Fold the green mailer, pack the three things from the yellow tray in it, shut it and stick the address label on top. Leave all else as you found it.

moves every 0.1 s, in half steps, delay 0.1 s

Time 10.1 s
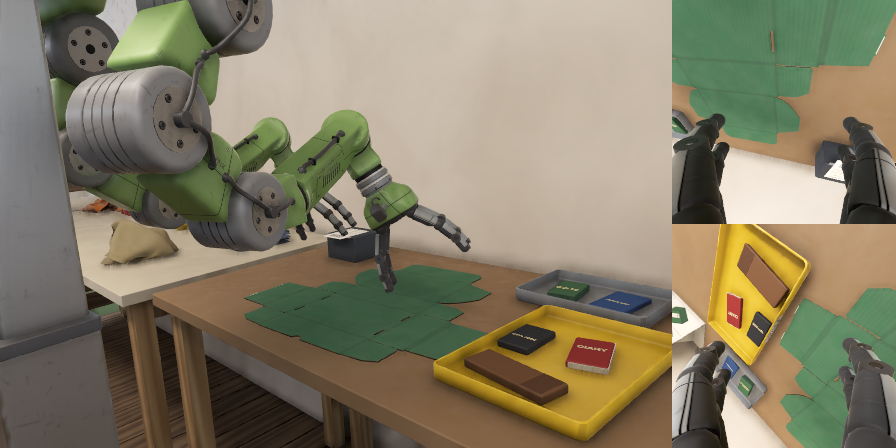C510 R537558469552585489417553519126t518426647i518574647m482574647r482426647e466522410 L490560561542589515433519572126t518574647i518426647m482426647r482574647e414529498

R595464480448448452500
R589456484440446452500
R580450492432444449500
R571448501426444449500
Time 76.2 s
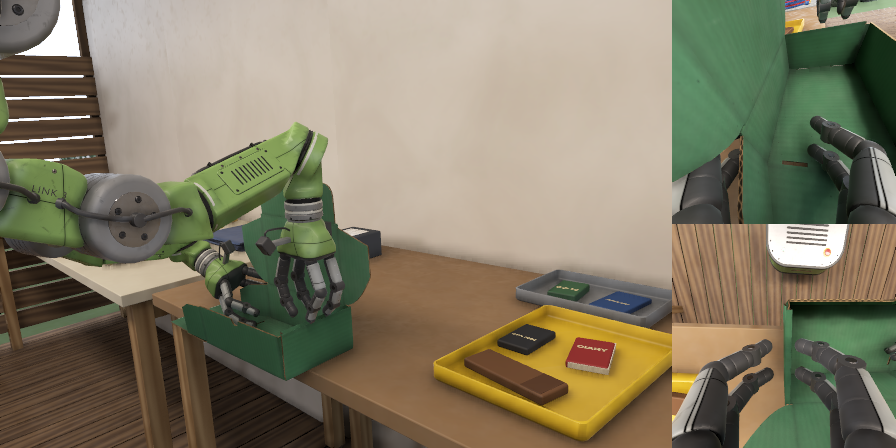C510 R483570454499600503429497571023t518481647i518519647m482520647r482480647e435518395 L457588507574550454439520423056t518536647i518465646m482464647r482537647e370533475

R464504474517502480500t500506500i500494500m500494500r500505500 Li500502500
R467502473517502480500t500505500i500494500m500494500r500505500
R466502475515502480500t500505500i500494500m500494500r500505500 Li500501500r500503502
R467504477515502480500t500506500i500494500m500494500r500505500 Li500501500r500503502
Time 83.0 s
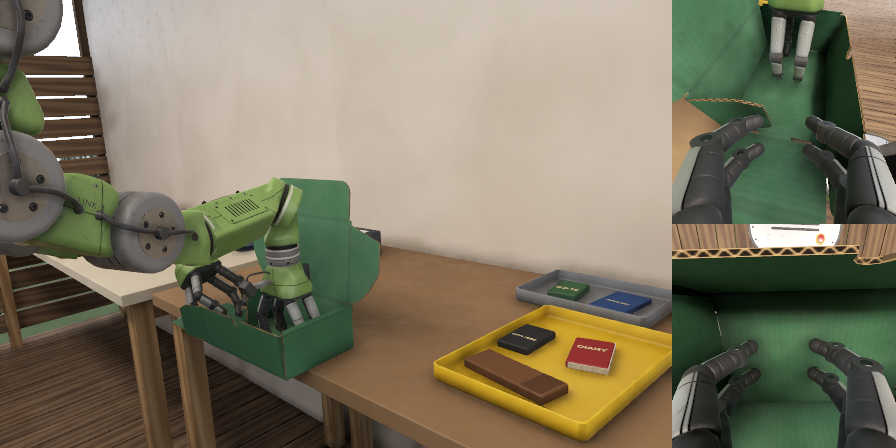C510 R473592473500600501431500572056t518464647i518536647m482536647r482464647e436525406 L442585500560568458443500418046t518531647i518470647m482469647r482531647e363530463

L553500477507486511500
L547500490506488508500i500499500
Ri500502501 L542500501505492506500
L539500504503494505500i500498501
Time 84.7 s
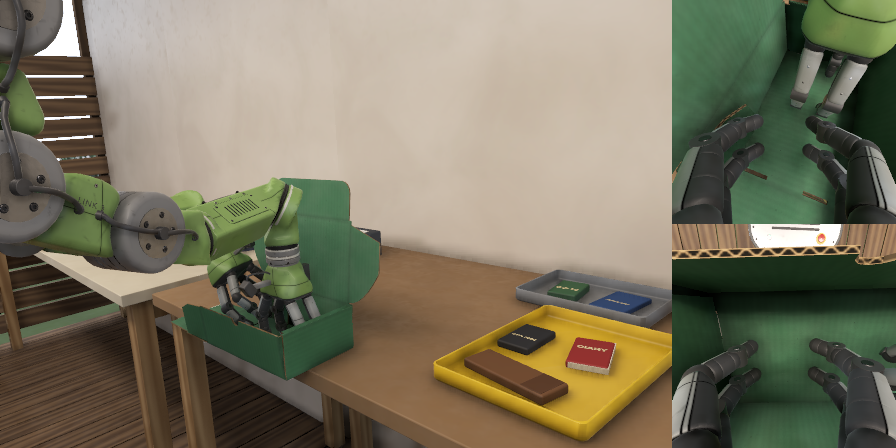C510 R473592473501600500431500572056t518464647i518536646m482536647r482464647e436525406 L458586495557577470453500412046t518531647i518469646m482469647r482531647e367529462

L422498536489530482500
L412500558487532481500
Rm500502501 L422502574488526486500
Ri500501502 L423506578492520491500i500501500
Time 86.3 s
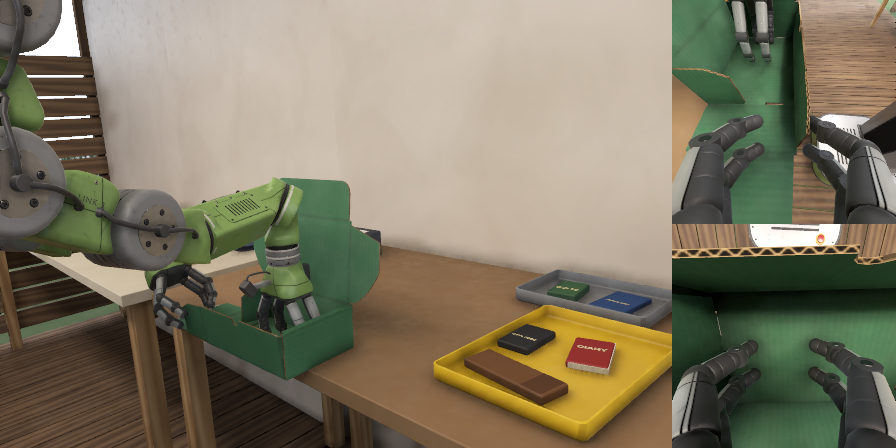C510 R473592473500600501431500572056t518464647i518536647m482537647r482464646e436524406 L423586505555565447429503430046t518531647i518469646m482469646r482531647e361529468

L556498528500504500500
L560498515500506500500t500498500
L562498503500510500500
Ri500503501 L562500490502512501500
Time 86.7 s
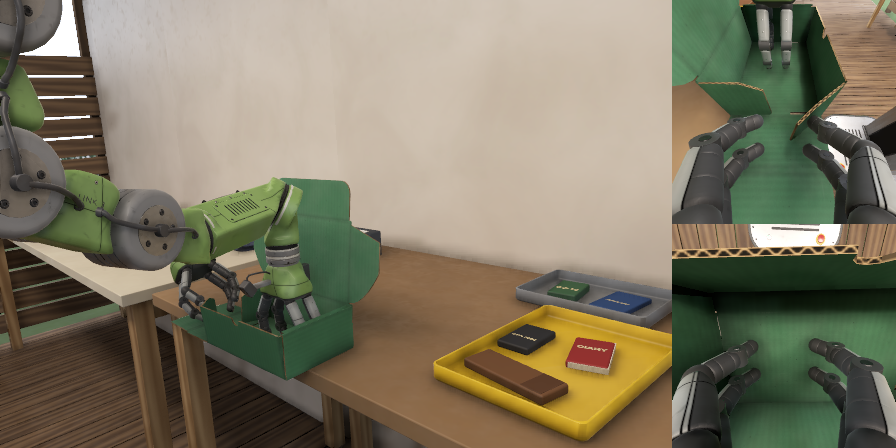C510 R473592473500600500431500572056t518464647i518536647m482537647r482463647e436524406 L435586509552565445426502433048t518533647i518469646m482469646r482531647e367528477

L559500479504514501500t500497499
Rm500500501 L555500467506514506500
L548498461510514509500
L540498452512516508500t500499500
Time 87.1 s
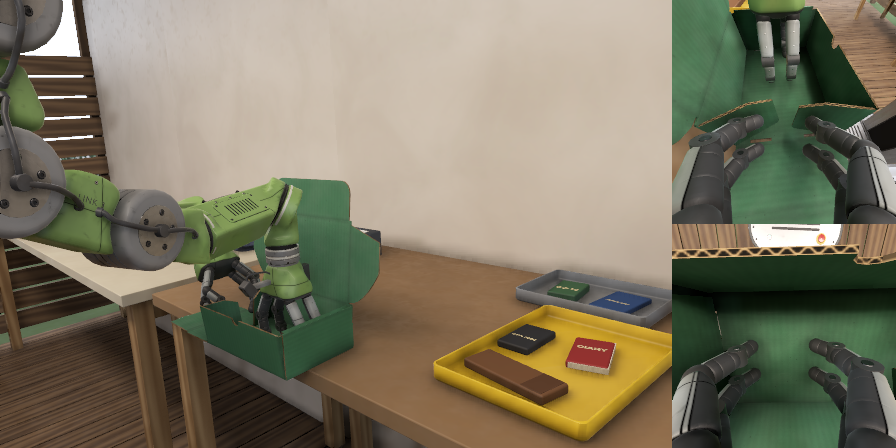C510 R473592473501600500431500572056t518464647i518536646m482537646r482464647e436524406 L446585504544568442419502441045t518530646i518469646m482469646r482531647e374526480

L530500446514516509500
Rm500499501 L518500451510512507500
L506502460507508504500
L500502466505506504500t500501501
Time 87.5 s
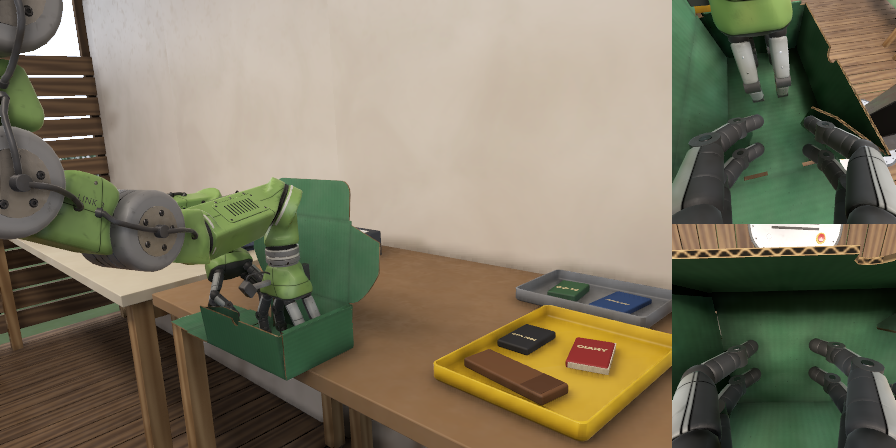C510 R473592473501600501431500572056t518464647i518536646m482537647r482464647e436524406 L451585493535575444414502450044t518529646i518469646m482469646r482531647e377526475

Rr500506500 L499502468503504503500
Ri500503502m500498500 L500502481t500502501
L502502494500502500500
Lt500502500
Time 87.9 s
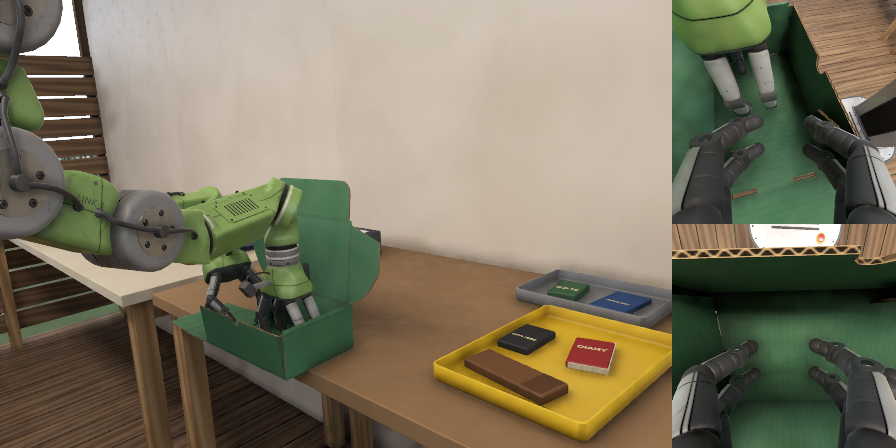C510 R473592473500600501431500572056t518464647i518536646m482537647r482464646e436524406 L450585488532577445412502452045t518530647i518469646m482469646r482531647e375526470

hold
Rm500497500
hold
hold
L500502500
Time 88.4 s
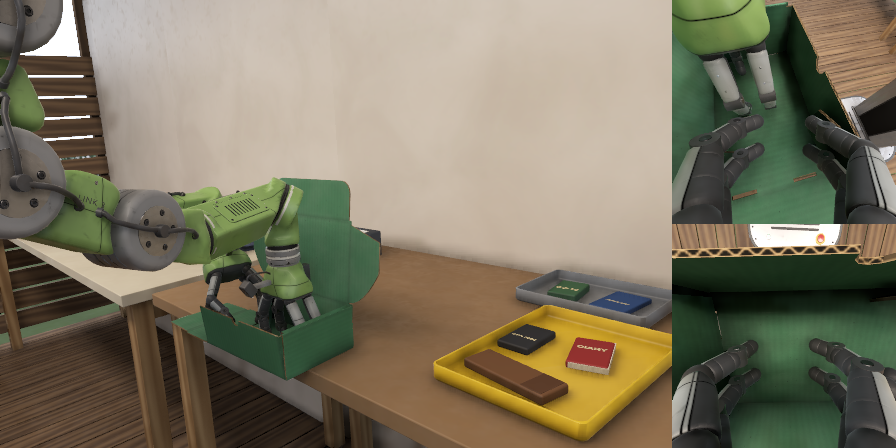C510 R473592473500600501431500572056t518464647i518536646m482537647r482464646e436524406 L450585488532577445412502453045t518531647i518469646m482469646r482531647e375526471

Rr500506501
Rm500496500
Lt500501499
hold
L503480505
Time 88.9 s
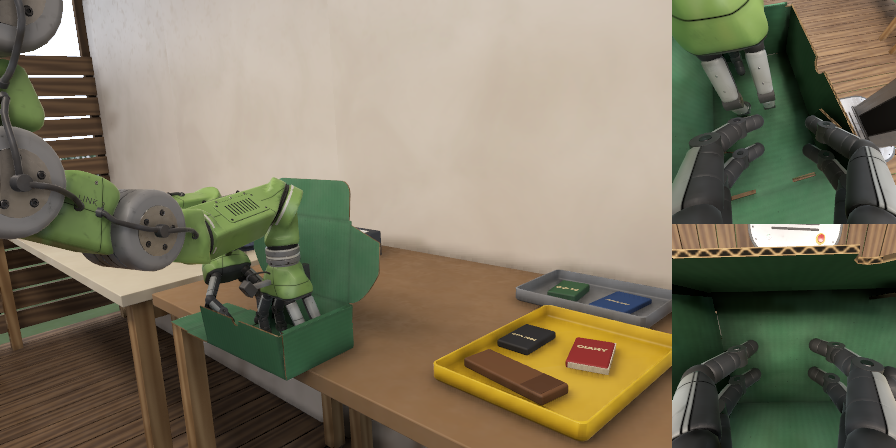C510 R473592473500600501431500572056t518464647i518536647m482536647r482464647e436524406 L450585488532577445412502452045t518531646i518469646m482469646r482531647e375526470

L504442514
L493420527499496502500
L470424543499492502500t500500501
L442442557500490500500e475482507
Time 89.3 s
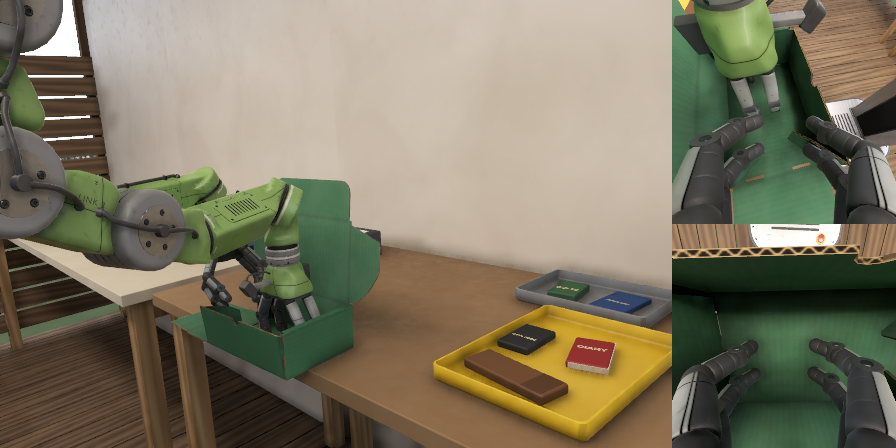C510 R473592473500600501431500572056t518464647i518536647m482536647r482464647e436524406 L448573491533577446413502451046t518532646i518469646m482469646r482531647e375523471

L419462571504494495500
L418482566511508487500
L438496550520532475500
L458504533527548467500
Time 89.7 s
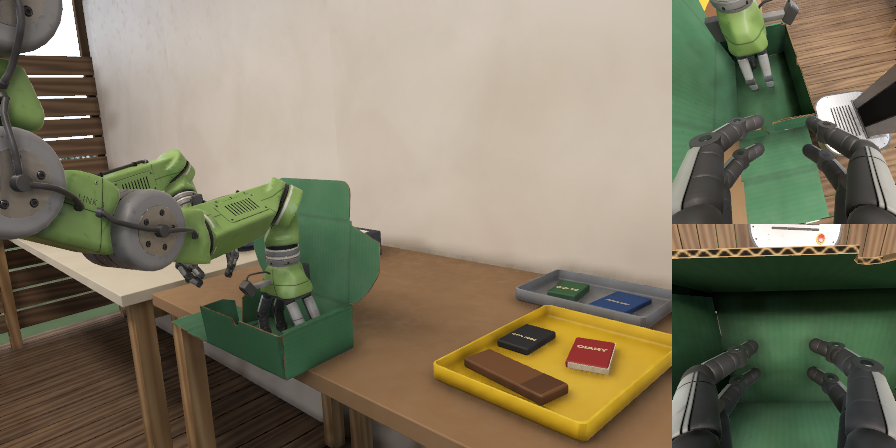C510 R473592473500600501431500572056t518464647i518536647m482535647r482464647e436524406 L433566504538577450413512452046t518531647i518469646m482469646r482531647e368520471

Rr500506500 L469508526530552465500
Rm500499500 L472510523532552466500
L472508523532554464500
L470508522530554463500
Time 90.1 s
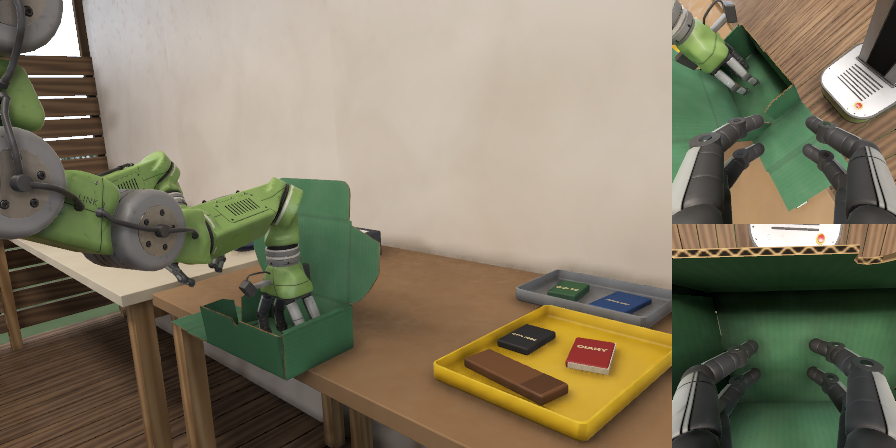C510 R473592473500600501431500572056t518464647i518536647m482535647r482464647e436524406 L425567510541578452410542492046t518531647i518469646m482469646r482531647e366523472

L470508522530552465500
L467514523530552465500
L460522527532552464500e490512505
Rm500499500 L448544532526544470500e487512508
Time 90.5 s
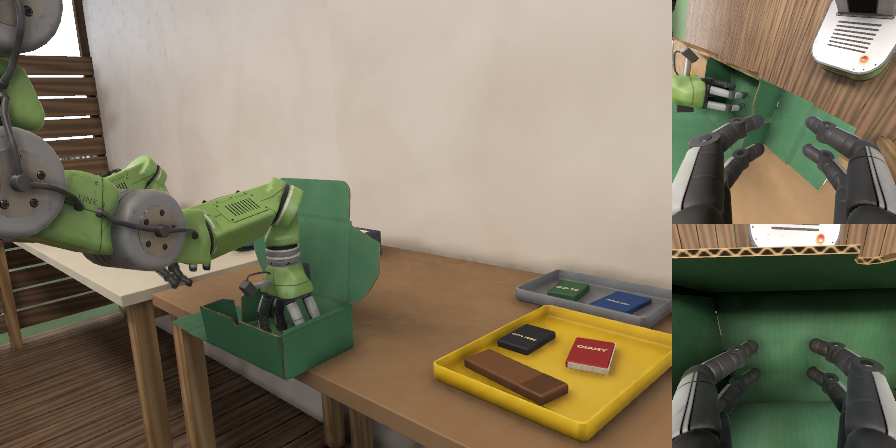C510 R473592473500600501431500572056t518464647i518536647m482535647r482464646e436524406 L418569514543577454430561536046t518531647i518469646m482469646r482531647e364526472

Rm500500501 L435572534516528482500
Rm500500501 L442586530509516490500
Rm500501500 L470582516
L496570501
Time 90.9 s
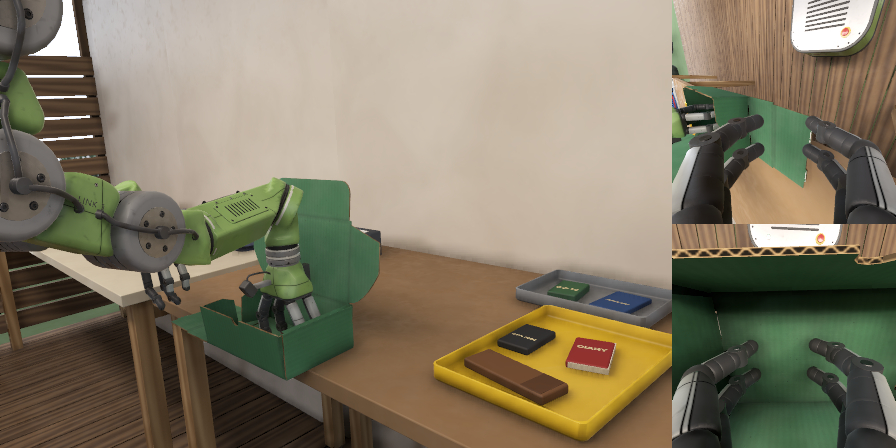C510 R473592473500600501431500572056t518464647i518536647m482535647r482464646e436524406 L406583521545576453447565555046t518531647i518469646m482469646r482531647e361531475

Rm500501500 L512558487
L524540478
L533518468
Rm500501500 L530504472
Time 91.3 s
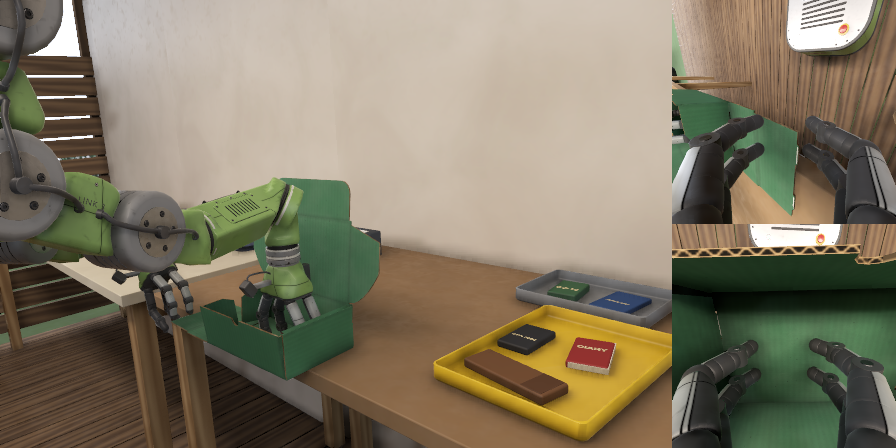C510 R473592473500600501431500572056t518464647i518536647m482535647r482464646e436524406 L409594517544577454447564555046t518531647i518469646m482469646r482531647e361536474

L517500485
Ri500503501 L512484495
Rm500501500 L514460494
L523442488501500503500
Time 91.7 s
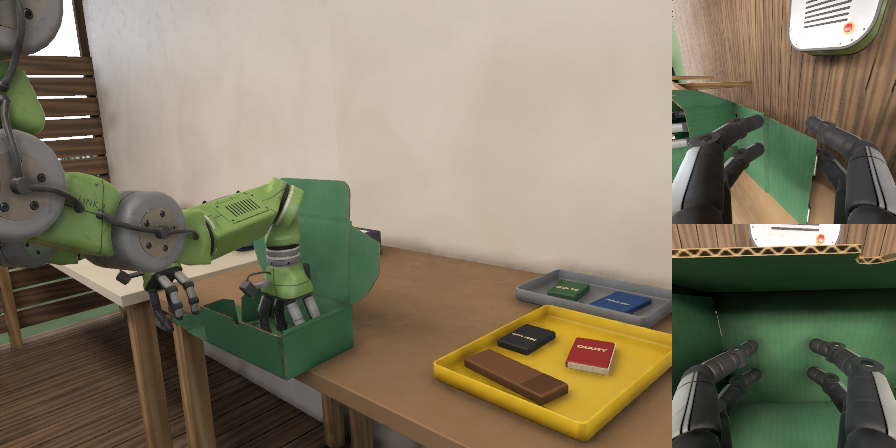C510 R473593473500600501431500572056t518464647i518536646m482536646r482464646e436524406 L412591514544577454446564555046t518531647i518469646m482469646r482531647e361536470

L531438482505500506500
Ri500503502r500506501 L536440478506500506500
Rm500502501 L541444477508500509500
L547448477508502509500t500499500r500498500
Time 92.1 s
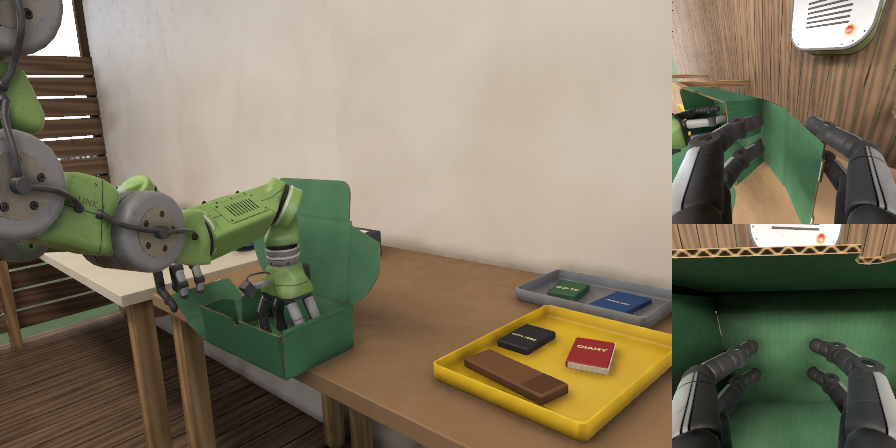C510 R473593473501600501431500572056t518464647i518536646m482535646r482464646e436524406 L418579510541581458444559558046t518532647i518469646m482469646r482533647e361533467

L553454477508502509500
L556458476508500509500r500498499
L557462474506500508500t500498499r500498499
L559464472505500506500
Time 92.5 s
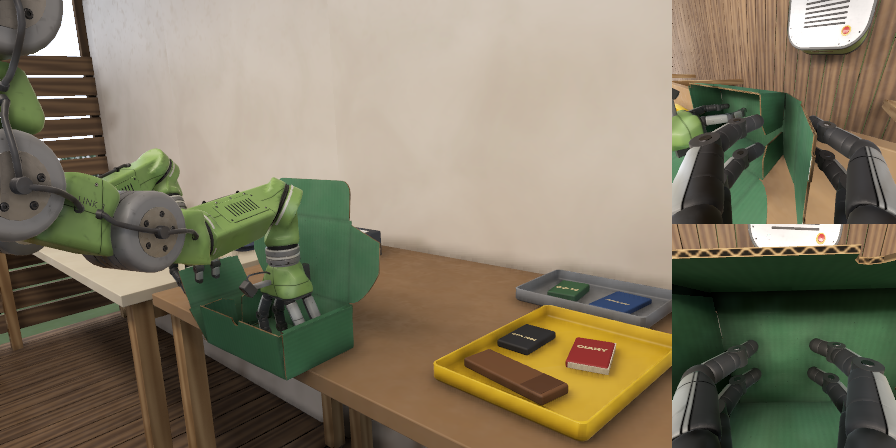C510 R473592473501600501431500572056t518464647i518536646m482536646r482464647e436524406 L428569504535586463440551562046t518532647i518469646m482469646r482531646e364529465

Re499506497 L560470471503500503500r500498500e522498505
Rr500505501 L557478472504500501500
Ri500502502 L555484471
Rm500502501 L551490470501500503500
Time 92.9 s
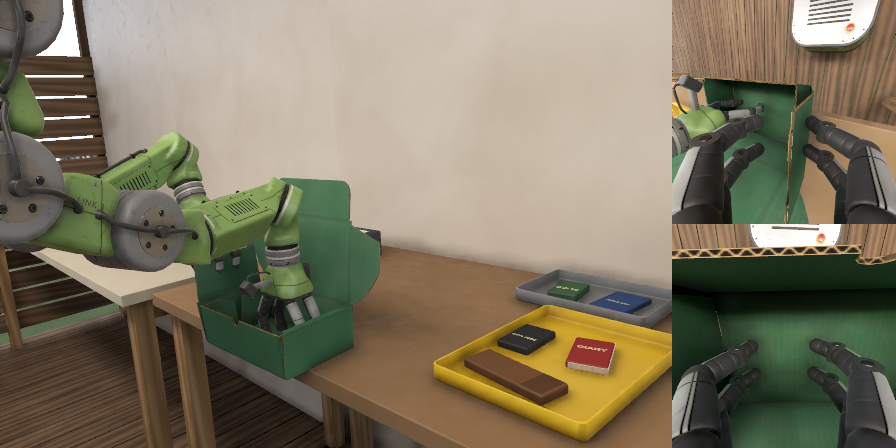C510 R473592473501600501431500572057t518464647i518536646m482536647r482464647e436524406 L440563498533588467439547563045t518531646i518469646m482469646r482530646e368528466

L548498467t500499500
L544510466501500503500
Rm500503500 L540522466505500504500
Rr500505500 L535536469508500507500r500498500
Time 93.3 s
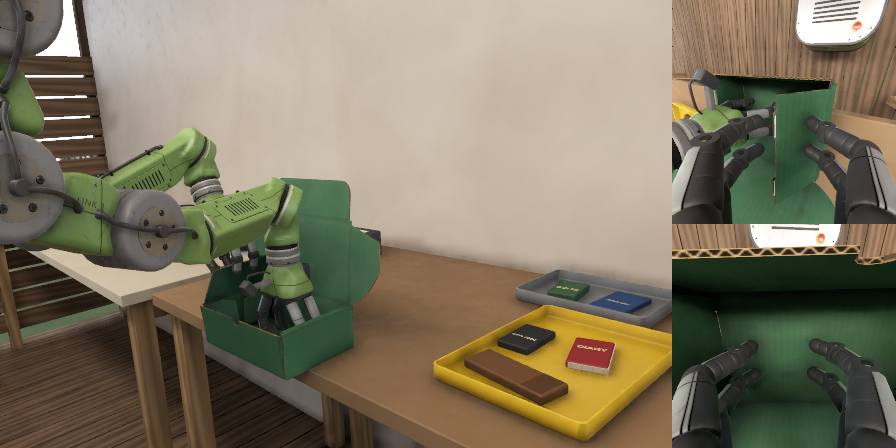C510 R473592473501600501431500572056t518464647i518536647m482535647r482464647e436524406 L449563491531590468437544564045t518531646i518469646m482469646r482532646e372528466

L529546476510500509500t500500501
L520542483508500509500t500501500r500496500
L509526492t500501500
Lr500500501
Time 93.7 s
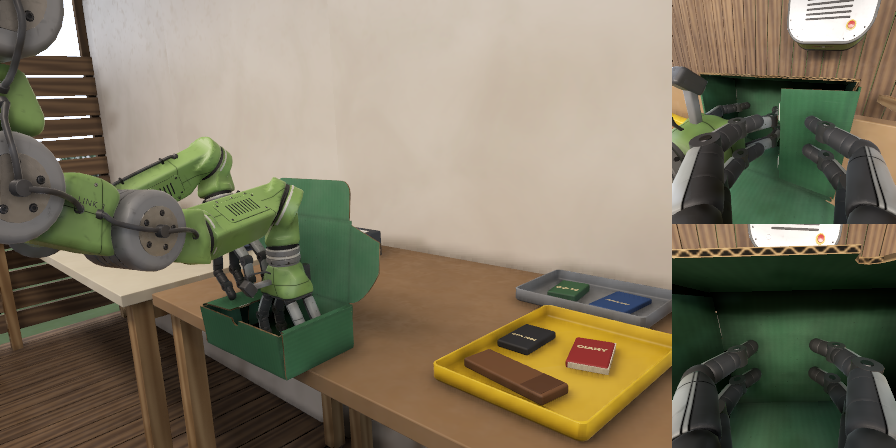C510 R473592473500600501431500572056t518464647i518536647m482537647r482464646e436524406 L454570486525593474435536567045t518530646i518469646m482469646r482530646e374530464

Lr500501500
hold
Rm500500501 Lr500501500
Lr500501500
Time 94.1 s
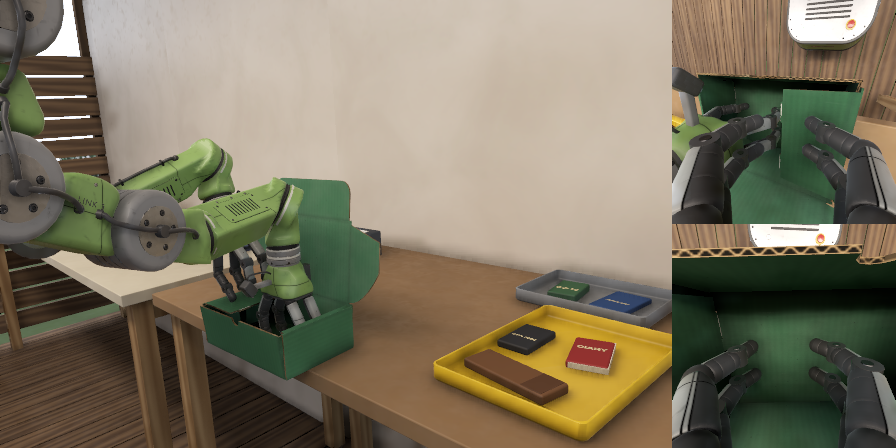C510 R473592473500600501431500572057t518464647i518537647m482537647r482464646e436524406 L453571486525593474435537567045t518530646i518469646m482469646r482530647e374530464

L492494512t500507501i500495500m500495500r500506500
L472472535497500497500t500508501
Rm500499500r500504501 L457456556t500509501
Ri500501501 L450450566497500497500
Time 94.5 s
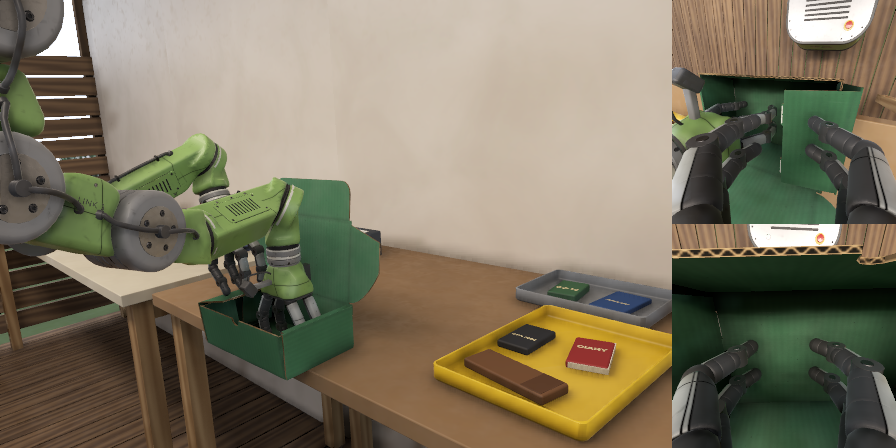C510 R473592473500600501431499572057t518464647i518537647m482537647r482464646e436524406 L449567491527592473435538566054t518536647i518466646m482465646r482535647e373529464

L445454567t500501500
L438462571t500498499r500501500
L431474573501500503500t500497499
Rm500499500e499510497 L426486575e484462516
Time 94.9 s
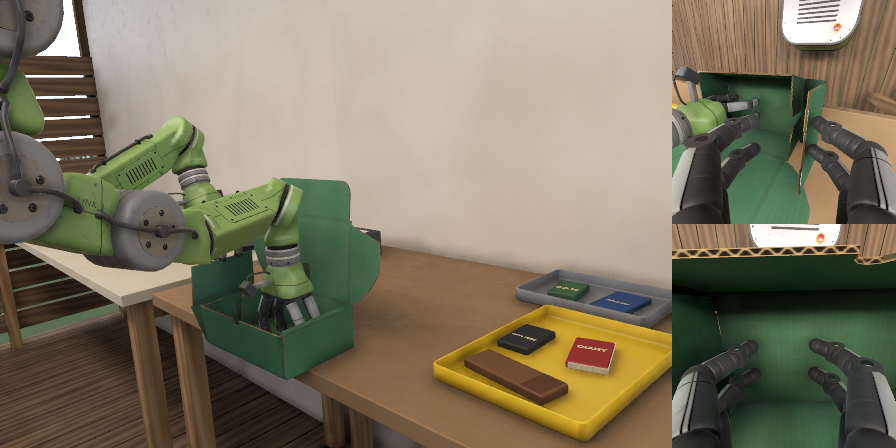C510 R473592473500600501431500572056t518464647i518536646m482537647r482464647e436524406 L437558504528592472436540566057t518538647i518465646m482464646r482536647e370524468

L426500575t500499500
L426516575498502499500
Re499512497 L441540561496500499500r500499500e488490524
L470566537496500499500
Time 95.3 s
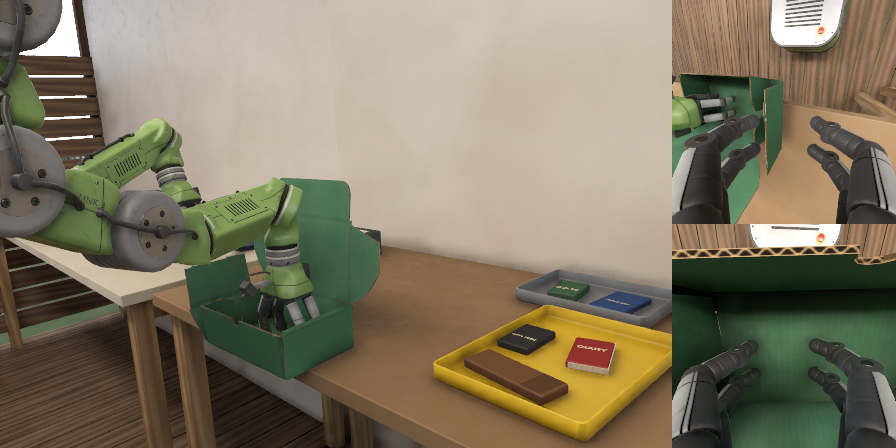C510 R473592473501600501431500572056t518464647i518536646m482537647r482464647e436524406 L421559519528591471437541566055t518536646i518465646m482464646r482537647e367519472

L492568512
Ri500502502m500499500 L501542503
hold
hold
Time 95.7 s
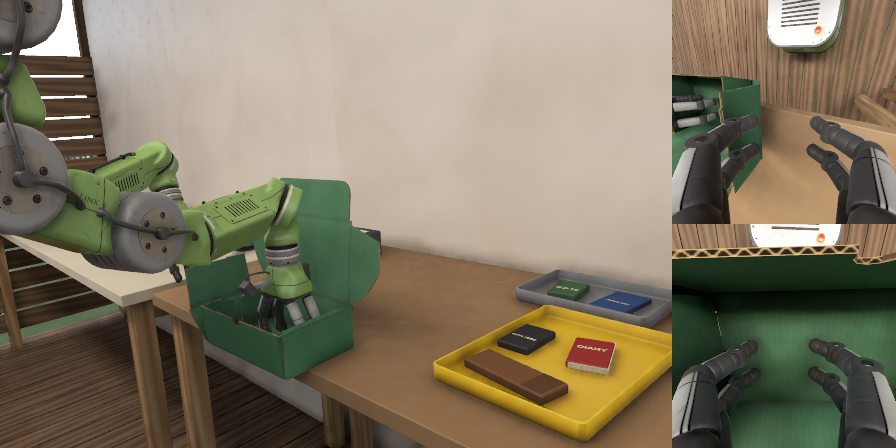C510 R473592473501600501431500572056t518464647i518536646m482536646r482464647e436525406 L418569522529591469437542565055t518536646i518465646m482464646r482536647e366521474

hold
Rm500498500
Rr500505500
L504500501
Ri500503502
hold
L504502501
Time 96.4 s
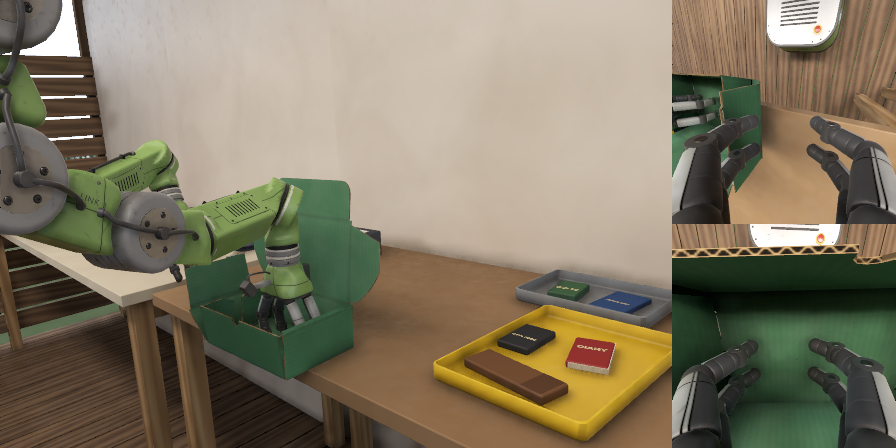C510 R473593473500600501431500572056t518464647i518536646m482536646r482463646e436525406 L419569522529591470437542565055t518536646i518465646m482464646r482536647e366522473

hold
L504502499
L519508485503500503500
L536512467506500506500
Rr500506501 L545506458506500506500
L547496456
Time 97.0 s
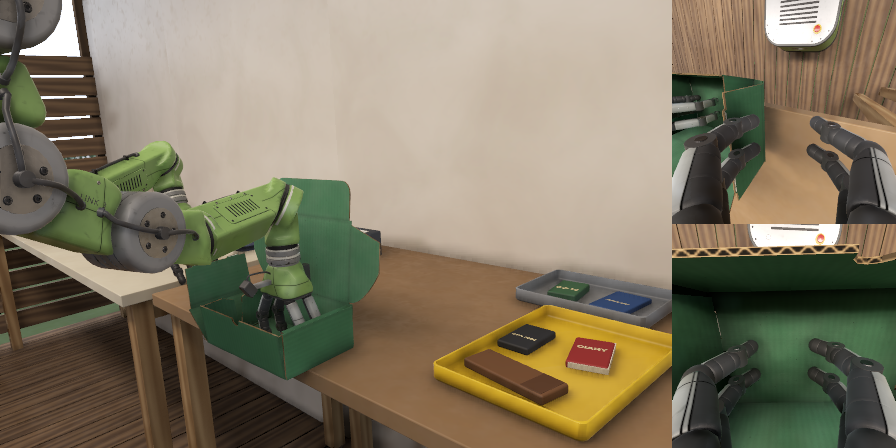C510 R473593473500600501431500572056t518464647i518536646m482536646r482463646e436525406 L422570519527592472436539566055t518536646i518465646m482464646r482536647e367523471

Rm500499501 L545492456
Ri500503502 L545492456500500500500
L546500454501500503500
L544508455503500503500
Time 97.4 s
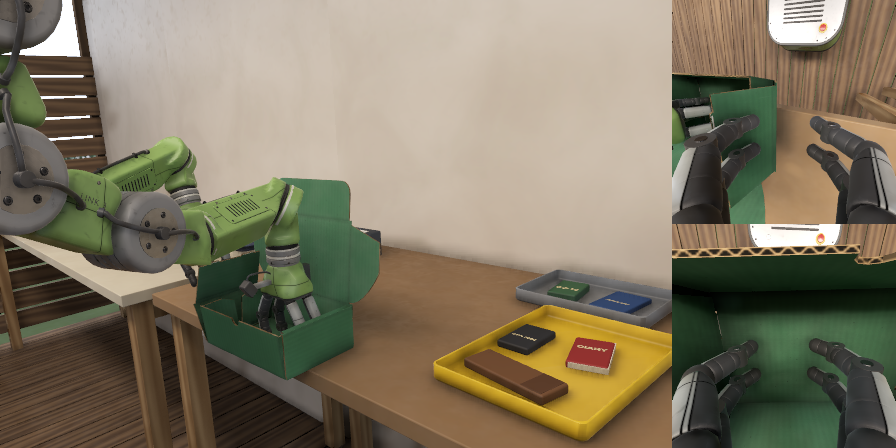C510 R473592473500600501431500572056t518464647i518536647m482535647r482464647e436525406 L431569509525593474435536567055t518536646i518465646m482464646r482536647e368523467

L535520461505500506500
L527530467506500506500
L518538476511500512500i500499500
L510542488518500516500
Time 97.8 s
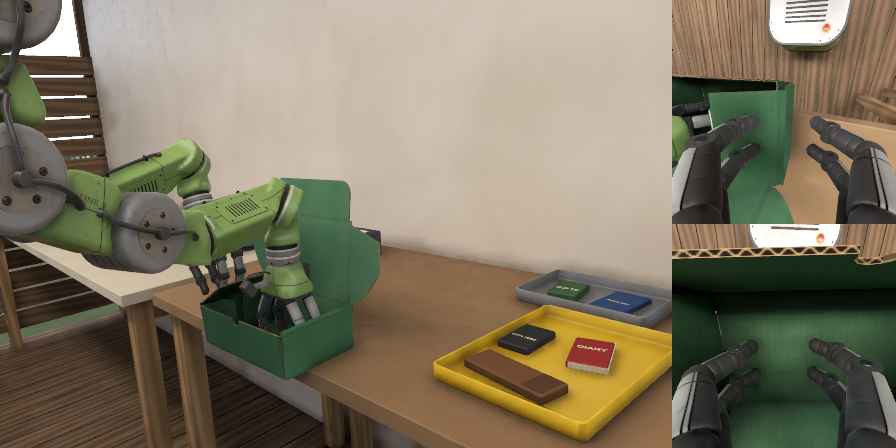C510 R473592473500600501431500572056t518464647i518536647m482535647r482464647e436525406 L438572500522595478434531568056t518536646i518465646m482464646r482536647e369524464

L508544494518500516500
Rm500501500 L508546494514500515500
Ri500503501 L508546494509500511500i500500501
L508542496m500501501
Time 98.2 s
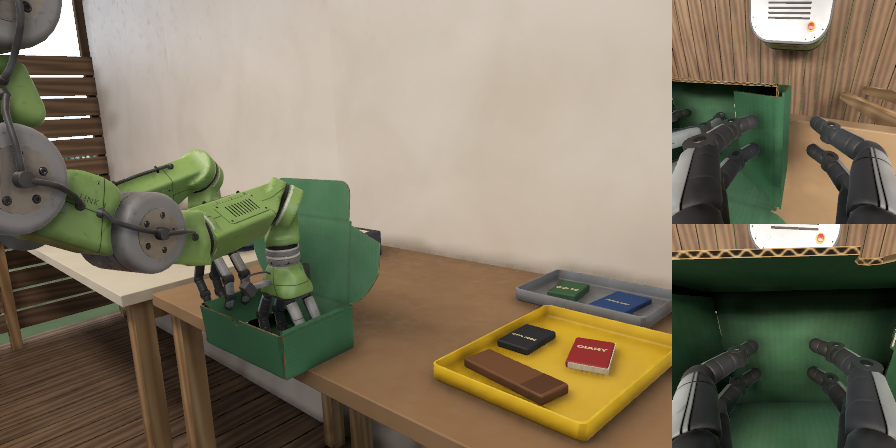C510 R473592473500600501431500572056t518464647i518536647m482535647r482464647e436525406 L440580498511599488431516571057t518536646i518463646m482463646r482536647e370527462

Ri500503501 L502538501
L496536507i500502500e496518499
L495524509
L496512505i500503500m500503500
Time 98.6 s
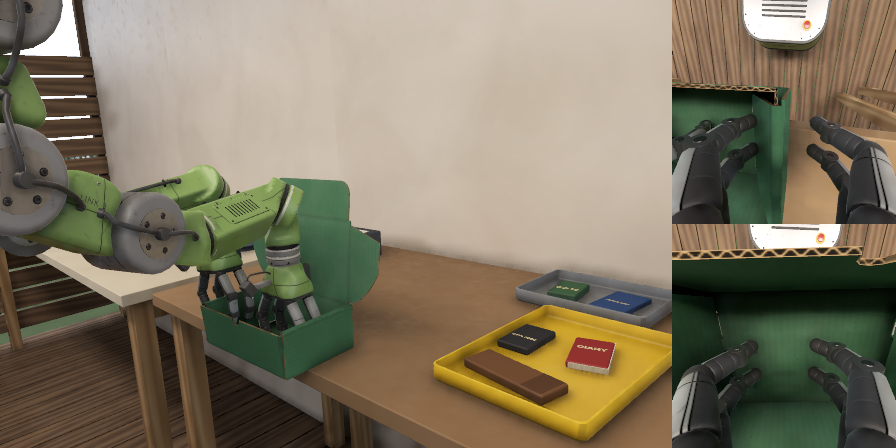C510 R473592473500600501431500572057t518464647i518537646m482536647r482465647e436525406 L440588498509599490431514571058t518536646i518462647m482462647r482536647e371529462

hold
Rr500504501 Li500503500m500504500
Ri500502502 Li500503500
Lt500498500i500501500m500502499r500498500
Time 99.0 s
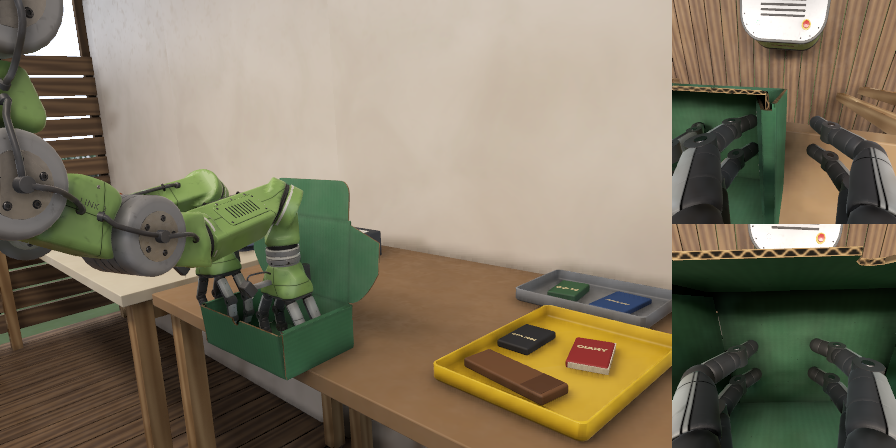C510 R473592473501600501431500572057t518464647i518537646m482536647r482465647e436525406 L440589498509599490431513571057t518536646i518463647m482463647r482536647e370530462

Lt500495500m500500499r500495500
Ri500501502 L501504503503500503500r500495500
Rr500503500 Lt500495500i500500499r500495500
L502504501503500503500t500495500r500495500
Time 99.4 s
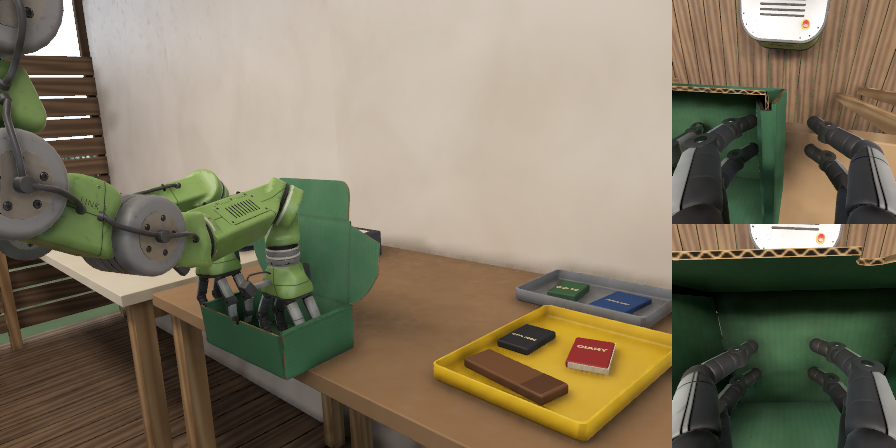C510 R473592473500600501431500572057t518464647i518537647m482536647r482464647e436525406 L440589498509599491431512571053t518532646i518463647m482462646r482532647e371530462

L501506503503500503500t500495500m500500501r500495500
L501506503503500505500t500495500i500500501r500495500
L502506501503500505500t500495500i500500501r500495500
L502506501503500503500t500495500m500501500r500495500
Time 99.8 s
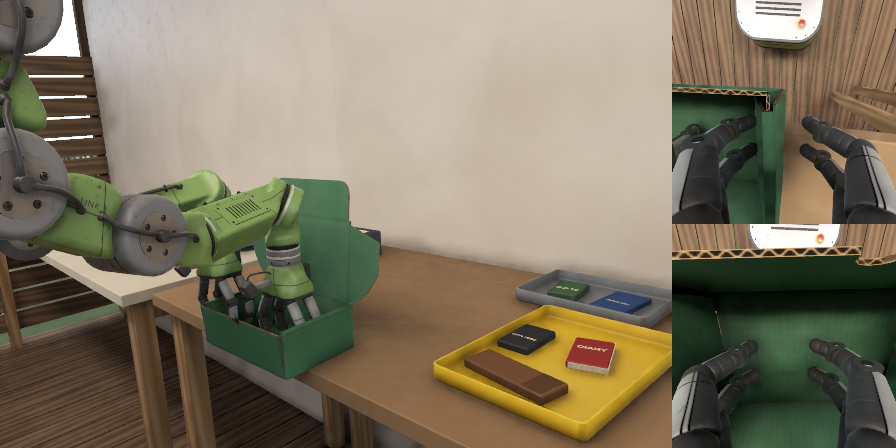C510 R473592473500600501431499572056t518464647i518536647m482536647r482464646e436525406 L440590498506600493431509571048t518526646i518462646m482461647r482527647e371530462

L502506501503500503500t500495500m500500499r500495500
Ri500501501m500501500 L502506501503500503500t500495500r500495500
Rr500503501 L504506501503500503500t500495500i500501500r500495500
L503506503503500503500t500495500r500495500
